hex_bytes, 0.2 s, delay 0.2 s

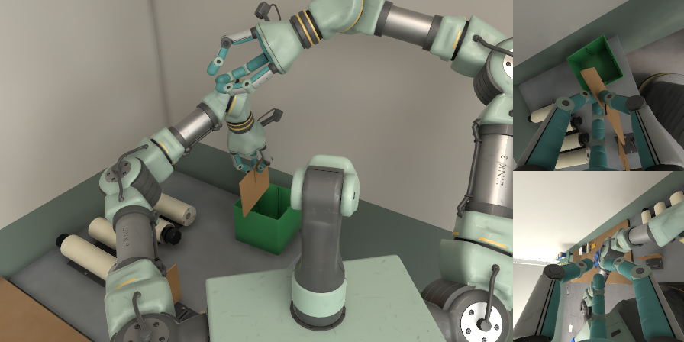R -72 334 813, -88 46 -8, 46 89 1, 19, tips 0 -18 147, 15 9 146, -15 9 147. L -21 651 1021, 18 94 30, 87 -1 -50, 0, tips 0 9 146, 6 -4 146, -5 -4 146. Base. Camera 1676, -2 54 84, 100 3 0

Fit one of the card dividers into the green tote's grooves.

7FF8097E58097FC806DD280080080080080080080080080081180D809800800800EBE80080080080080080080080080094F73D800
